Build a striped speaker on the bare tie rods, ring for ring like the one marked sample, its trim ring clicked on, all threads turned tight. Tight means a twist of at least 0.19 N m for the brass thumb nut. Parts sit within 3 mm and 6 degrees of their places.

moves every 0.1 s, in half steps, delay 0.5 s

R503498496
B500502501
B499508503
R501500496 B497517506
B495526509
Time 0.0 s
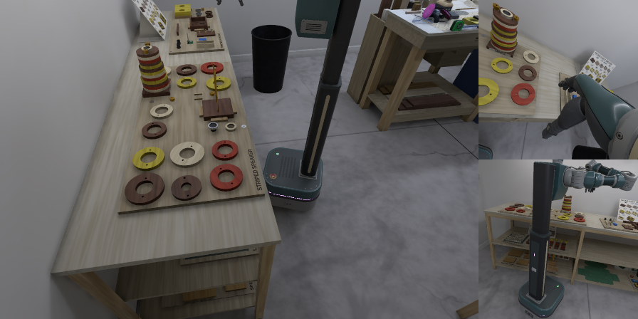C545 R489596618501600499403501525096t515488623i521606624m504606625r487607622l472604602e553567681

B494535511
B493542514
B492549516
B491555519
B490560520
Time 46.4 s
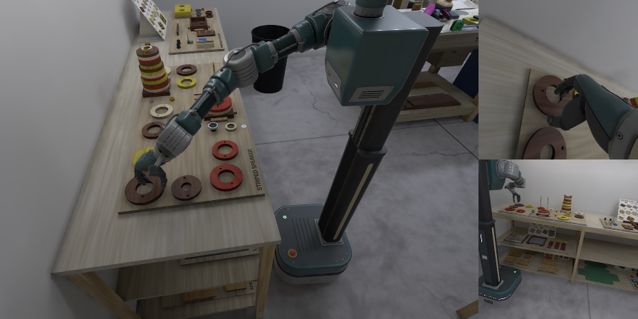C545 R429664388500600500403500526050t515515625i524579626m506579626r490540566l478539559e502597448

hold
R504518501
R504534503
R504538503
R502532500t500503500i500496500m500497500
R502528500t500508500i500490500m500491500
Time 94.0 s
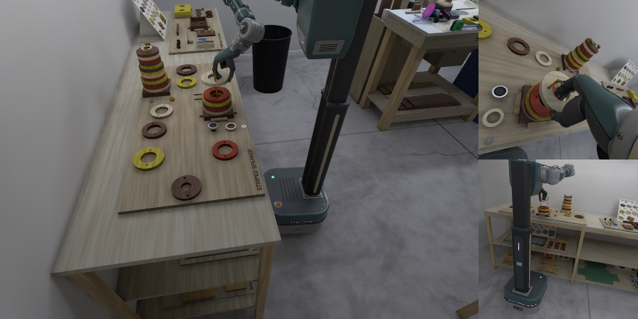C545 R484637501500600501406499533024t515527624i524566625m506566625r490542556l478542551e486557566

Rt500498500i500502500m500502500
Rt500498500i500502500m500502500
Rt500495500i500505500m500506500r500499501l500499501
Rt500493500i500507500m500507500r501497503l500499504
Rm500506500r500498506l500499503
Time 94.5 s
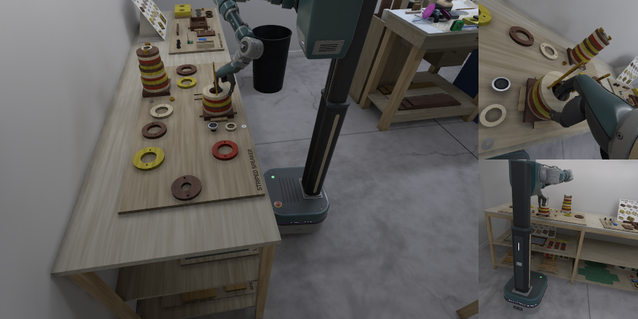C545 R484650501499600501406499533027t515525624i524567625m507567625r490542556l478542551e484568563

Rt500497500l501499506
R502494498r500500503l501499504
R502466498r500500502l501499504
R502434498r500500502
R504408499r500500502e512442518
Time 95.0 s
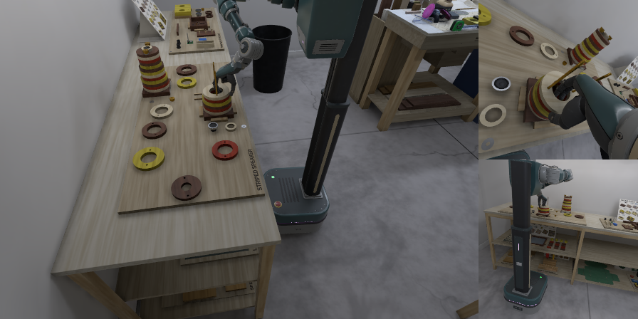C545 R484651501499600500406499533039t515519624i524574625m507574625r490540558l478540553e484568562

R504396499r500500502l500500501e515432520
R504390499r500500502e519430523
R503394496
R503410496
R502430498
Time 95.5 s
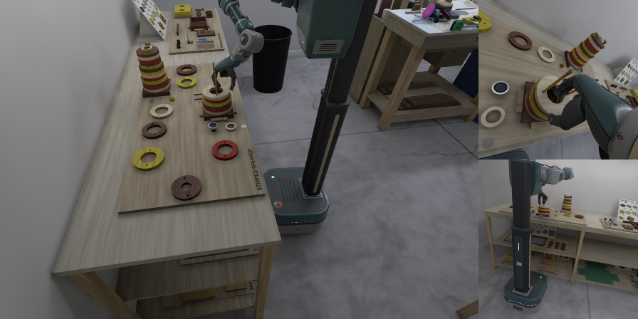C545 R484641501499600500406499533043t515518624i524576625m507576625r490540564l479539559e485564564

R502460498
hold
hold
hold
B500501500
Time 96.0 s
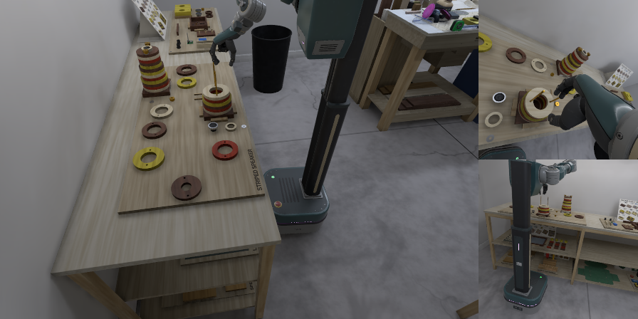C545 R484615501499600500406499533043t515518624i524576625m507576625r490540566l478539560e489548569

B499507500
B499518501
B498532501
B497543501
B496552501
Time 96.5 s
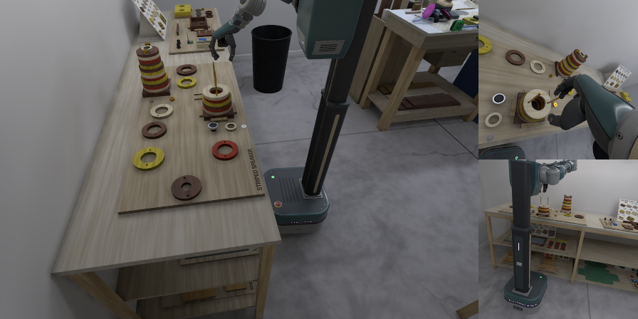C545 R484612501499600500406499533043t515518624i524576625m507576625r490540566l478539560e491545570

B495558502
B495560502
B495559502
B496554502
B497547501
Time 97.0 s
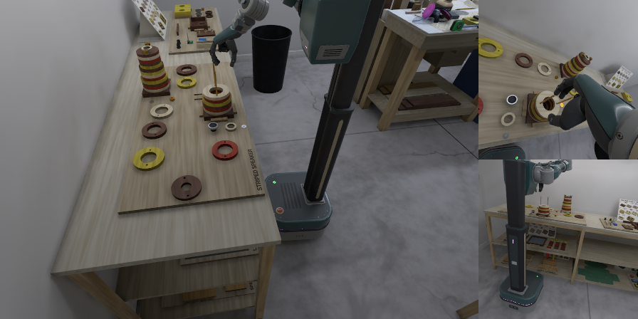C545 R486612486499600500405499533043t515518624i524576625m507576625r490540566l478539560e492545557

B497537501
B498525500
B499512500
hold
hold
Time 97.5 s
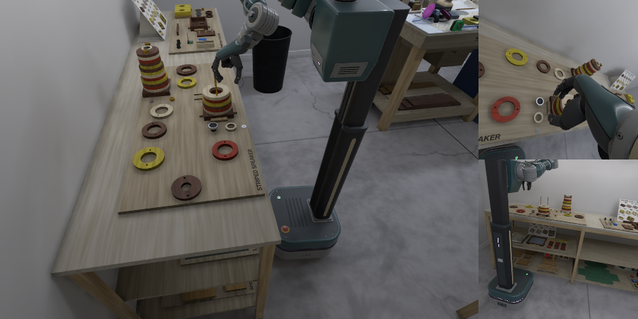C545 R490612455499600500405499532043t515518624i524576625m507576625r490540566l478539560e495545527

hold
hold
hold
hold
hold
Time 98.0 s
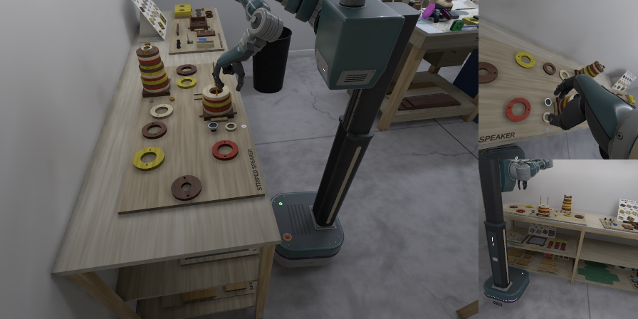C545 R491612446499600500405499532043t515518624i524576625m507576625r490540566l478539560e497545516

hold
R477516491
R450534481
R425552473
R414560469500498500500
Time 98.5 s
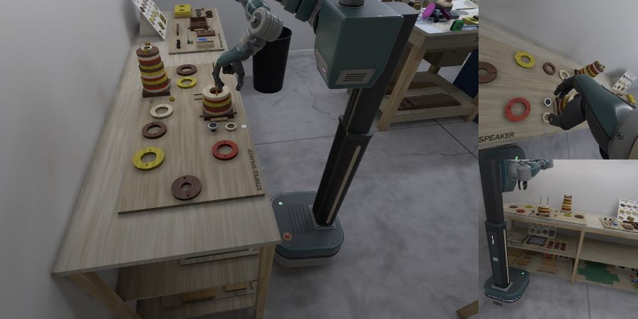C545 R491612446499600500405499532043t515518624i524576625m507576625r490540566l478539560e497545516

R408566466e485540478
R406566466
R406564466
R406564466498498502500
R404564466e490550456
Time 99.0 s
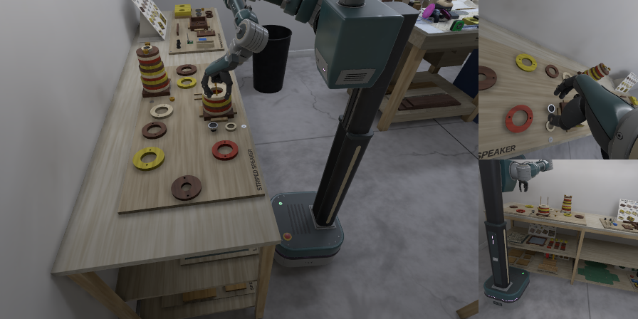C545 R479620443500600500405500532043t515518624i524576625m507576625r490540566l478539560e495550514

R404564468e493550450
R406564466e496554443
R408566466500498500500
R410564467
R420562468e514582431
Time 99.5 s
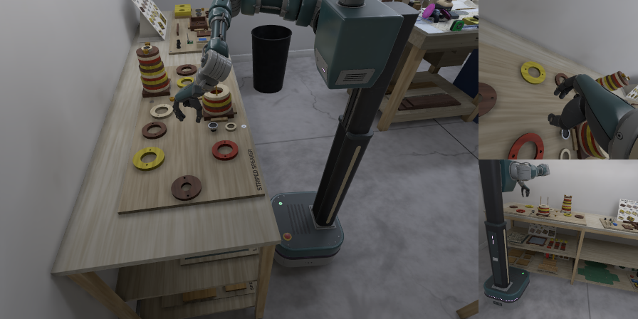C545 R454638435500600500405500531043t515518624i524576625m507576625r490540566l478539560e491562506

R447560478497500504500e516580448
R475554488e515566466
R493532495e511538483
R500510498e503516490
hold
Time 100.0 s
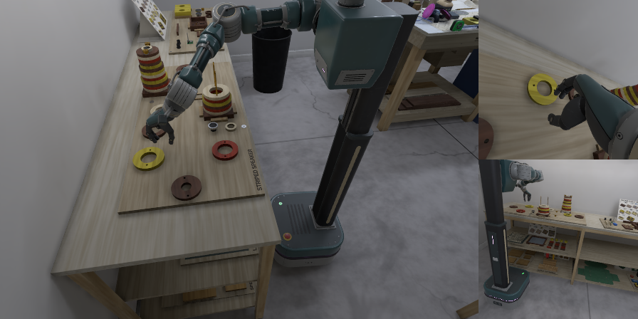C545 R429655427501600501405501530043t515518624i524576625m507576625r490540566l478539560e491577490

hold
hold
hold
hold
R502498502
hold
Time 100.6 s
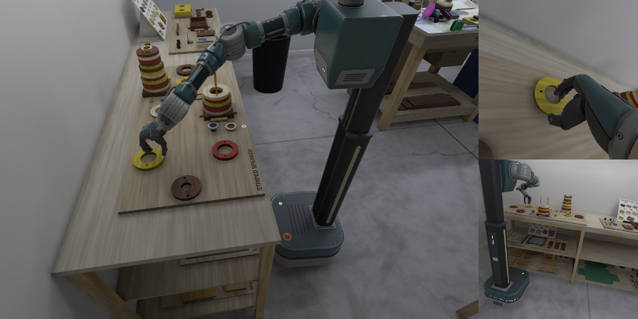C545 R423664425500600500405500530043t515518624i524576625m507576625r490540566l478539560e494590482

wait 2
R505516497500498500500e505522493
R505530497e509538491
R505536497500498500500e512540490
R504528499t500503500i500497500m500497500e510532489
R504526499t500508500i500491500m500492500e510526487
R502524498t500502500i500497500m500497500e510524485
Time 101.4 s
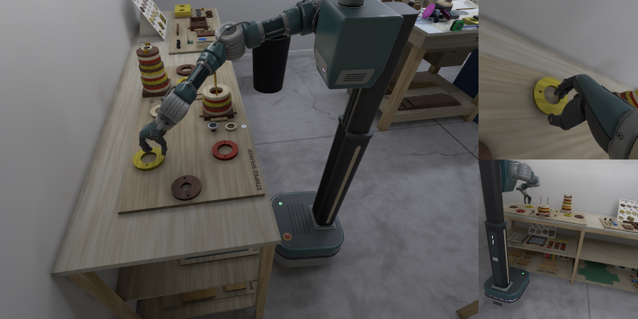C545 R423664425500600500405500530043t515518624i524576625m507576625r490540566l478539560e493590483

R502514498t501511498i499495499m500495499r500500499l501500499e507518491
Rt502524493i498489497m499489496r500500497l501500497e505512495
Rt504536487i498482495m499483494
Rt503533486i498482494m499484493r500500497
R502500500t504533486i498481494m499483493r500500497l500500498
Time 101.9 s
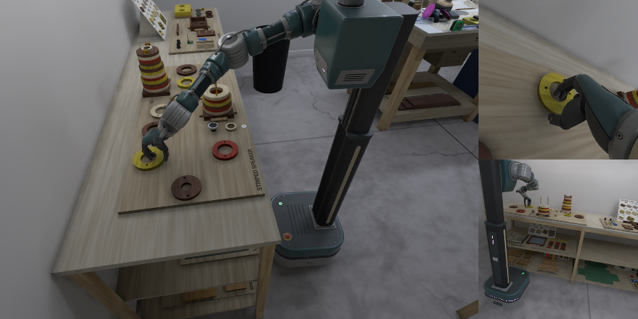C545 R423672425500600500404500529037t515520624i524573625m507573625r490540566l478539560e496598481

Rl501500498
R504494501i498481494r500500497l501501498
R504464503r500501497l500501498e496496516
R507430507t503532486m500484494l500500498e487484530
R521404525t503530488i499483495m500485495r500501498l500500498
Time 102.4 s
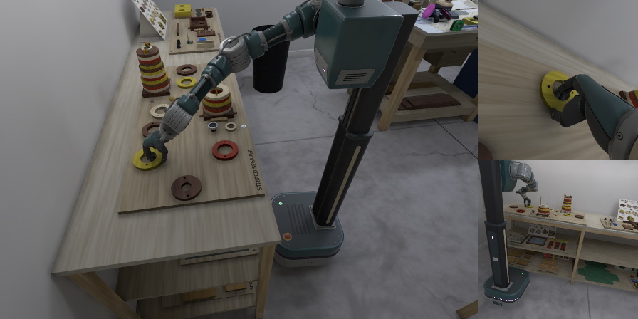C545 R423674425500600500404500529023t515530623i523568625m506567624r490540562l479539556e497600480

R538396544t503529488m500486494r500501498l500501498
R551396564500498500500t503527489i499484495m499486494
R560400574t502525491i499485496m499487495e492454610
R564402576500498498500t502524491i499486496m499488495r499501499l500501499e499452603
R564402574t502523492i499487496m500489496e506452594
R564402574502498498500t502522492r500501499e513442591
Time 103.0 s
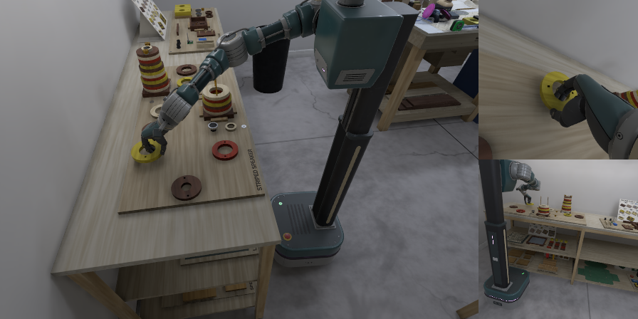C545 R425662426500600500404500529023t515530623i522568625m506567625r490540558l479540553e494597488

R566406576502498498500t502521493r500501499e519444588
R569414581i499488497e529450593
R572424587500498498500t502522492
R577440594
R584460601503498496500t502524492i499487496
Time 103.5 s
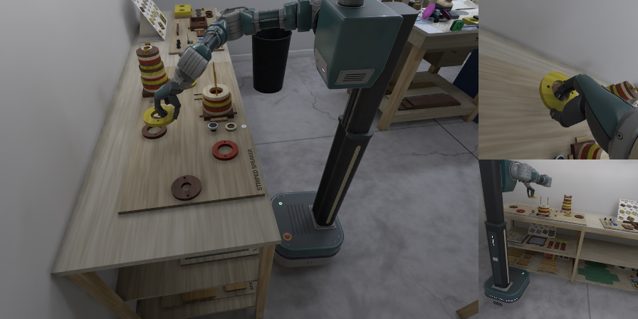C545 R439635445499600499404499527023t515529623i523568625m506567625r490542556l478542551e493585516

R586480604503498496500
R588492604500498498500t502525491i499486496m499488495e590498606
R588500604500498498500e606498607
R584504599e615496596
R567514579500498498500e604504574
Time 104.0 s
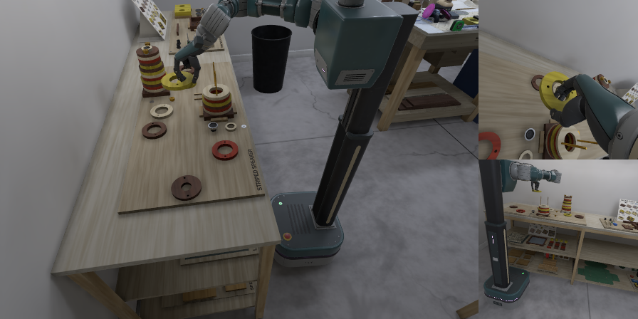C545 R457614467499600499403499526023t515529623i523568625m506567625r490543556l478542551e501574541

R545522551
R523524524t503524491
R507518505
hold
R503502496502500500500
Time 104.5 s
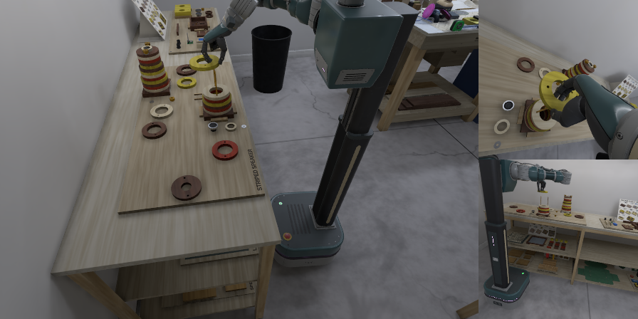C545 R479612495499600500403499524023t515529623i524567625m506567625r490543556l478542551e525573568

hold
hold
R503506496502504502500
R503512496501506504500
R503514494502506502500
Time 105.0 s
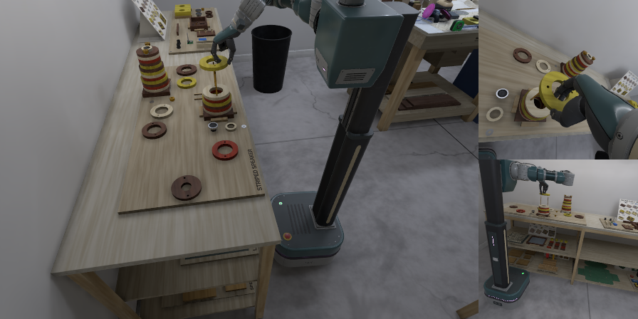C545 R485617502500600499403500523023t515529623i524567625m506567625r490543556l478542551e535575575

R505512497
R504508499
hold
hold
hold
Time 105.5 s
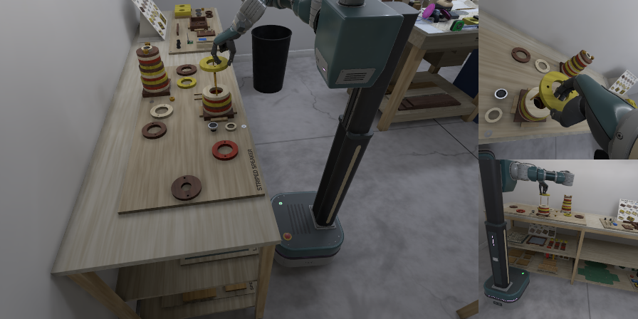C545 R485618502499600501403499525023t515529623i524567625m506567625r490543556l478542551e534575574

R503504496
R503510496502500500500
R503510496
R503506496t504524492
R503502496
R503502494
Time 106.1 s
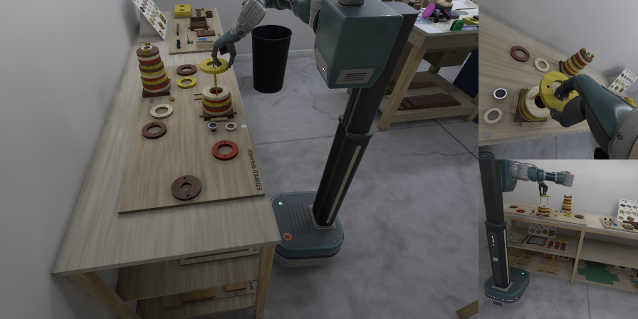C545 R485620502499600501404498527023t515529623i524567625m506567625r490543556l478542551e534576574

R501500496
R500500500
R504498503t503523492i498487496m500489496
hold
R507500497
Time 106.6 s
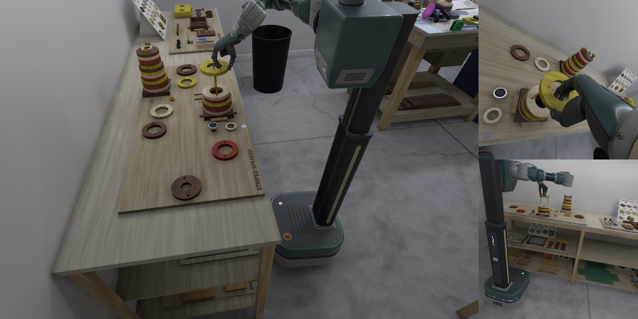C545 R485622502499600502404498527023t515529624i524567625m506567625r490543556l478542551e533577574

hold
R505502497
R503504496
hold
hold
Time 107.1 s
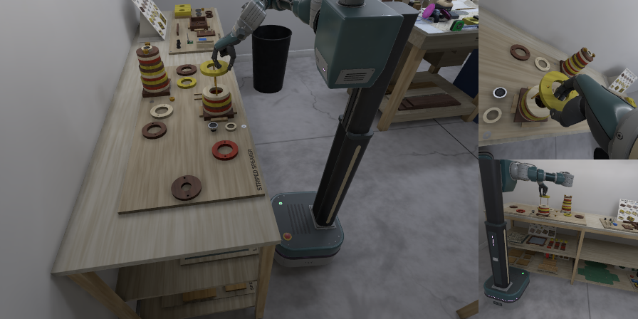C545 R485622502499600502404498527023t515529624i523567625m507567625r490543556l478542551e534577574

hold
R502524498
R502550498
R502570498
R503576496
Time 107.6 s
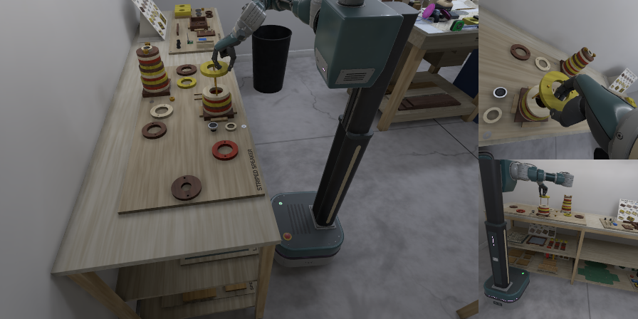C545 R485623502499600502404498527023t515529624i523567625m507567625r490543556l478542551e533578574

R503568496e504518503
R503556496t502518495i499490498m499491497
R502538498t501506498i500497499m500497499
R504526499t500499500i500501500m500501500
Rt500499500i500501500m500501500
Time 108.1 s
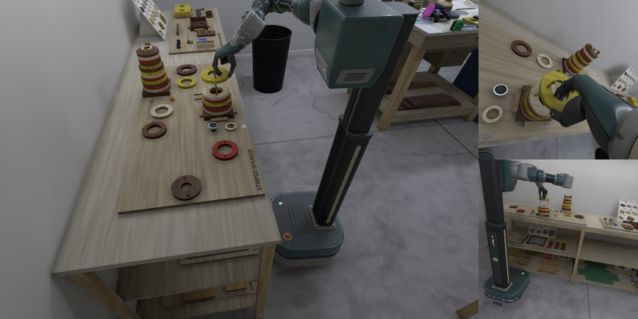C545 R485632502499600502404498527023t515529624i523567625m507567625r490543556l478542551e534581574

R502502498t500498500i500502500m500502500
Rt500498500i500502500m500502500
Rt500493500i500505500m500505500r500499502l500499501
Rt500492500i500506500m500506500r500497503
Rr500498506l501498505
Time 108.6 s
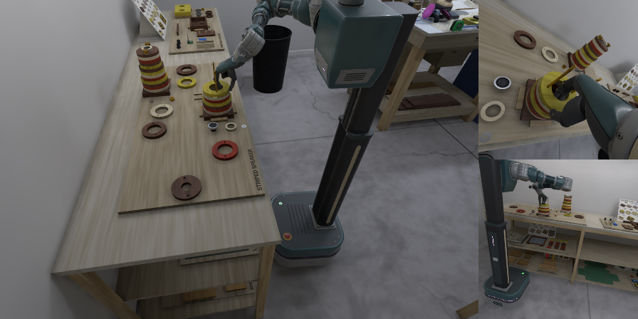C545 R485646502499600502404498527025t515528624i523568625m507568625r490543556l478542551e533586573

Rr500499504l501499503
R503494496t500498501r500500503l501499506
R503466496m499500500r500501504
R502434498l500499504
R502410500i501500500r500501503l500500502
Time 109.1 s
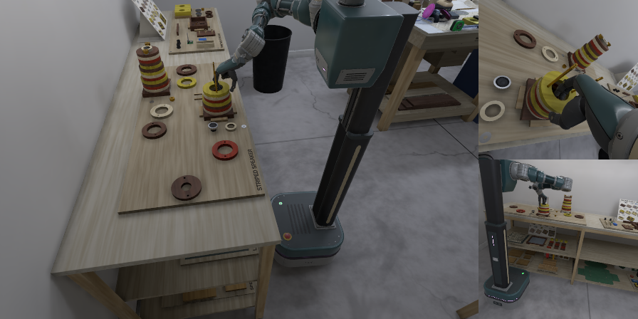C545 R485646502499600502404498527039t515520624i523575625m507574625r490540558l478541552e533586573

R502398498r500500502
R500392502
R494398513t500501500i500499500r500499501e513456508
R477422545500504498500
R460450579500508498500
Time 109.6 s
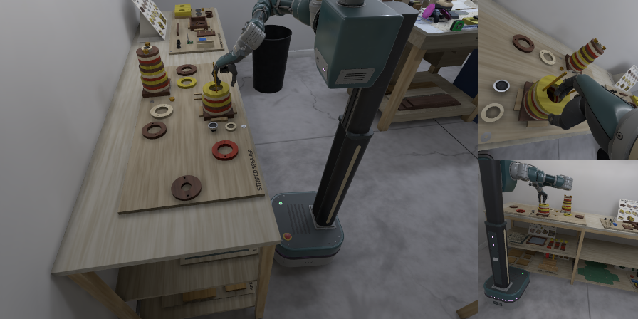C545 R485637502498600502404498527044t515517625i523576625m506576625r490541564l479539559e534584573

R448476604500512500500
R443492611500512502500
R441500611500512500500
R441504611500512500500
R442514609500512502500
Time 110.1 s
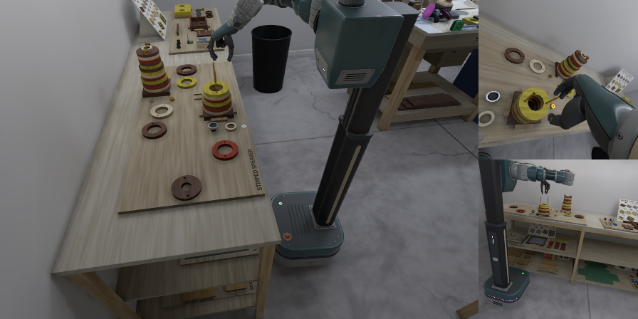C545 R482613509499600502404499528043t515518625i524575625m506576625r490540566l479539560e537574576

R444526609500512502500
R446542605500512500500
R449558600500512500500
R452572592502512502500
R455580586502512502500e482506497
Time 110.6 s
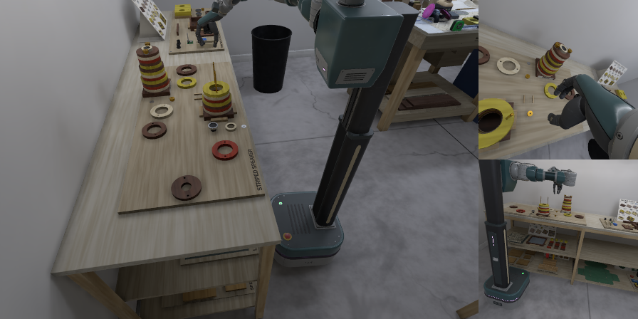C545 R466612539500600501408499539042t515518625i524575625m506576625r490540566l479539559e551574581

R456584582500512502500
R454584582500512502500
R456588580500510500500
R456588580502510500500
R458586579502512502500
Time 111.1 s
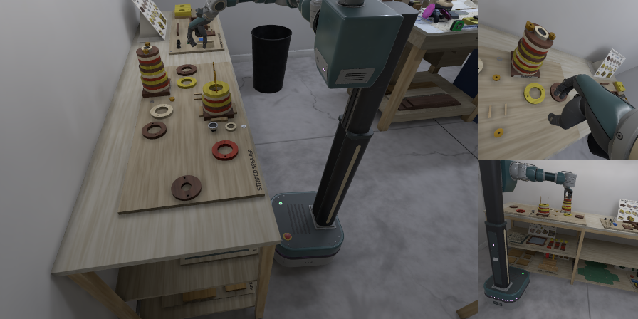C545 R452626566500600501412500548042t515518625i524575625m506576625r490540566l479539559e552576582

R461584571500512502500
R473576549
R486562524502504500500
R497536506
hold
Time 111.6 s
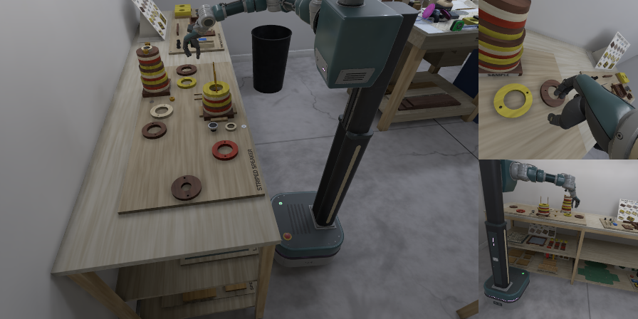C545 R440649589501600500418501557042t515518625i524575625m506576625r490540566l479539559e543580578

hold
hold
hold
hold
R501498494
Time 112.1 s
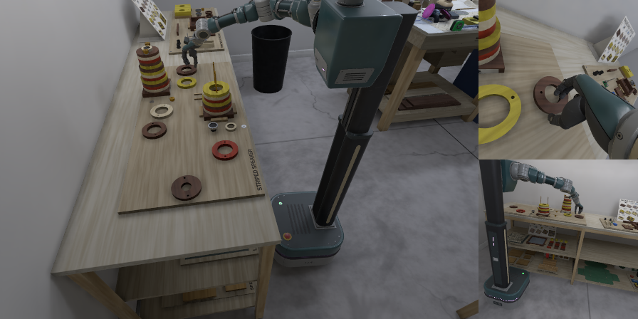C545 R435664599501600500421501561042t515518625i524575625m506576625r490540566l479539559e533588572

hold
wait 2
R503514496500498502500
R503530496
R503534496500498500500
R503526496t500503500i500497500m500497500
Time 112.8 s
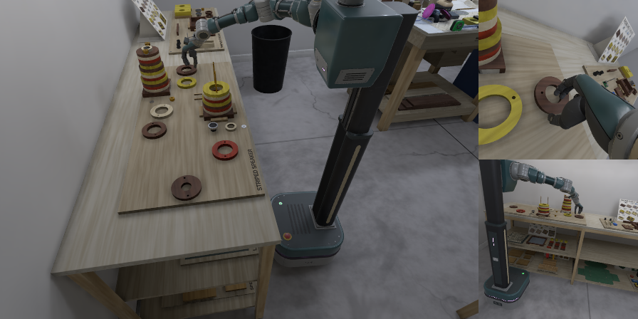C545 R435664598500600500421500561042t515518625i524575625m506576625r490540566l479539559e532588572

R503524496t500509500i500491500m500492500
R502522498t500502500i500498500m500497500
R502512498t501512498i499495499m500495499r500500499l500500499
Rt502524492i498488497m500489496r500500497l500500497
Rt504537485i498481494m500482493l501500497
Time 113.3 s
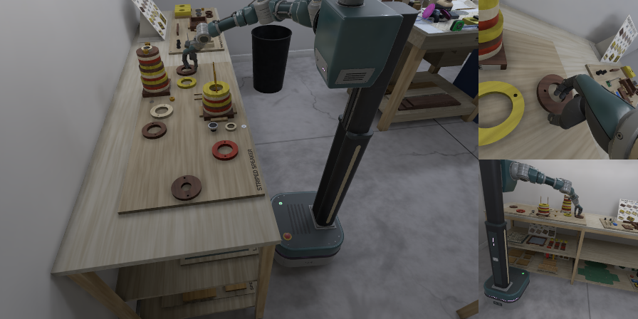C545 R435669598500600500420500560042t515518625i524575625m506576625r490540566l479539559e531591571

Rt504534485i498480494m499483493r500500497
Rm499483493r500500497l501501498
Rt503533485l500500498
Rr500500497l500500498
Rt503531486i498482494m499484494r500500497l500500498
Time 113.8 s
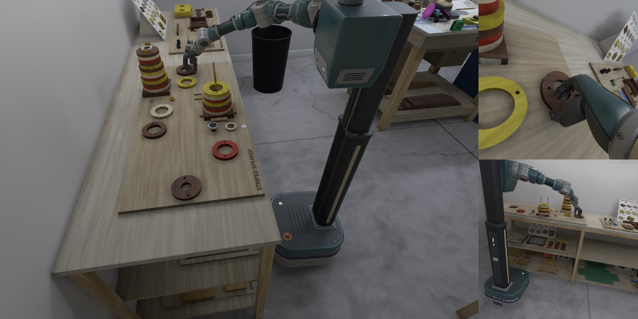C545 R434674598500600500420500560025t516529624i523569625m506569625r490540565l478539558e530593569

Rt503529488m499485494l500501498
R505496497t503527489i499484495m499486495r500501497l500501498
Rt502526490m500487495l500501498
Rt502525491i499485496
Rt502524491m500488495r499501499l500501499
Rt502523492i498486496m499488496
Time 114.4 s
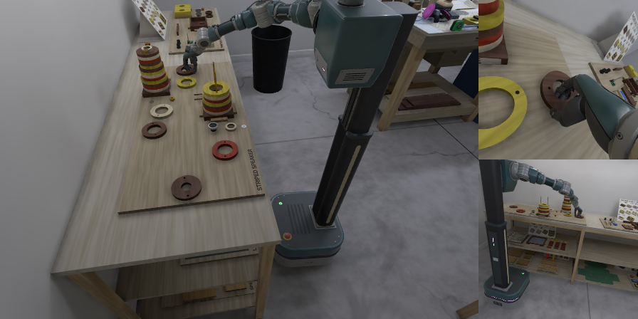C545 R435673598500600500420500560023t516530623i523568625m506568624r490540559l479540554e530593569

R505480497t502523492i498487496m499489496r500502499
R505448495t502522492e508472511
R513418482i499488496
R525402457500496500500
R536400435500494500500t503524492i498487496m499488496
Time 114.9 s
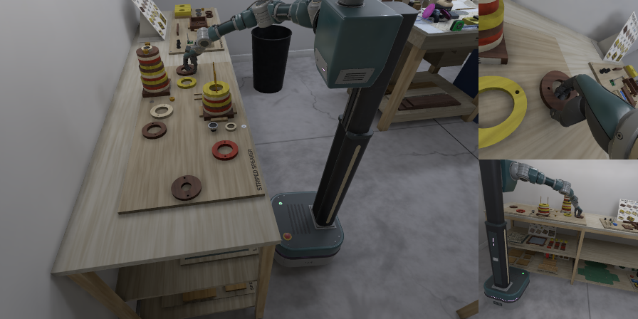C545 R435673598500600500420500560023t515529624i524567625m507568625r490541557l478541551e530593569

R542402421500492500500t503525491i498486496m499487495
R547408414500492500500t503526490i498485496
R548410410500492500500
R548410410500490498500
R545408412500490498500
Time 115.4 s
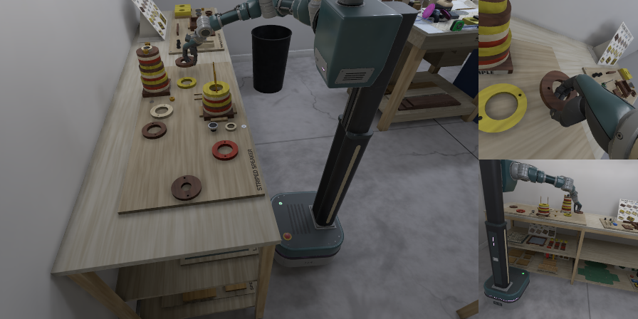C545 R438657593500600500419500559023t515529624i524567625m507568625r490543556l478542551e536585574

R546412410498492498500t503525491i498486496
R548414406498492500500
R551424400500490500500
R556438393500490498500t503524492m499488496
R557456387500490498500
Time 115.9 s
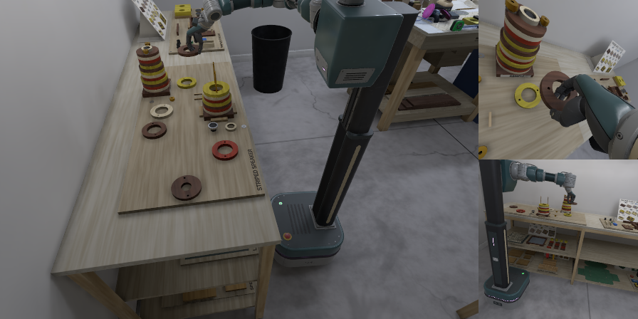C545 R449633571500600501415499552023t515529624i523567625m507567625r490543556l478542551e549578581

R560472383498490498500
R560486379498492498500t503523492i499487496m499489496
R562496378500492498500
R560500379500490500500t503522492i499488496m499490496
R560502381500490500500
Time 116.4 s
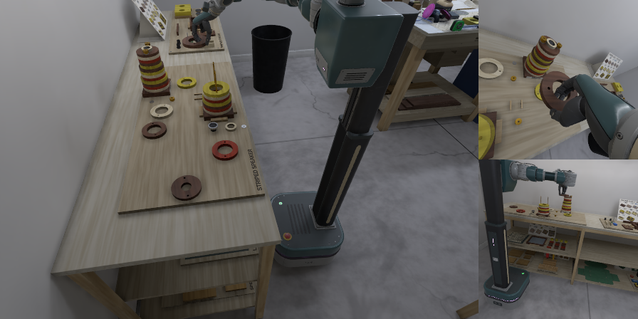C545 R462614545499600501411499546023t515529624i523567625m506567625r490543556l478542551e552575582

R554508397498492498500e434484470
R540518421t503524491i499487496m500489495e448486472
R525522453t503525491i499486496m500488495e468496483
R513522480500498498500t503526490i499485496
R505512495500498500500
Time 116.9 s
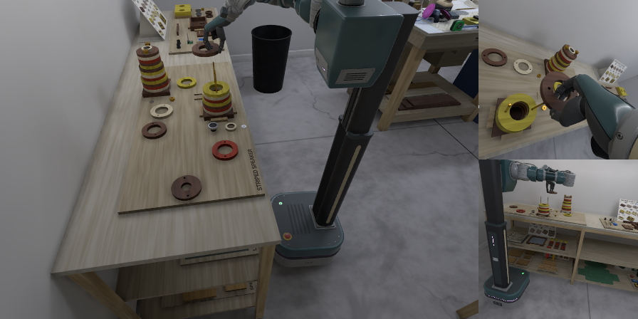C545 R477611515499600501408499539024t516529624i523567625m506567625r490543556l478542551e541575578

hold
R503502496
Rt502525491i499486495
hold
Rt502523492i499487496m499489496
